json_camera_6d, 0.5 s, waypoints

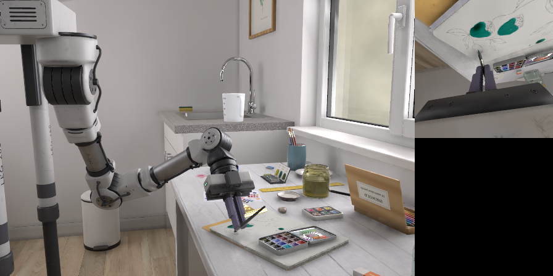R 74 196 874, 23 83 -51, 94 -5 33, 6. Base. Camera 367, -1 -99 -15
{"arm": {"position": [0.074, 0.196, 0.874], "rotation": [-0.249, 0.559, 0.791, 0.941, -0.052, 0.333], "gripper": 0.006}, "base": [0.000, 0.000, 0.000]}

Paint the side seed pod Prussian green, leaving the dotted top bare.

{"arm": {"position": [0.072, 0.198, 0.876], "rotation": [-0.250, 0.560, 0.790, 0.941, -0.052, 0.335], "gripper": 0.000}, "base": [0.000, 0.000, 0.000]}
